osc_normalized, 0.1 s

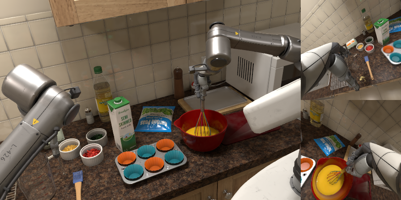R 607 -213 217, 0 0 -100, 94 -33 0, 7, tips 16 38 134, 26 59 135, 6 64 137, -11 44 71. L 544 341 311, 0 0 -100, -100 0 0, 104, tips 9 10 133, 25 -112 135, 7 -113 135, -11 -113 131. Base. Camera -110 371 735, 78 -39 -49, -50 -86 -10

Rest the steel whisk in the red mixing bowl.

[-0.003, -0.028, 0.007, 0.041, -0.005, 0.000, 1.00, 0.000, 0.000, 0.000, 0.000, 0.000, 0.000, 0.000, 0.000, 0.000, 0.000, 0.000, 0.000, 0.001, 0.002, -0.001, 0.000, 0.000, 0.000, -1.00, 0.000, 0.000, 0.000, 0.000, 0.000, 0.000, 0.000, 0.000, 0.000, 0.000, 0.000, 0.000, 0.000, 0.000, 0.000]
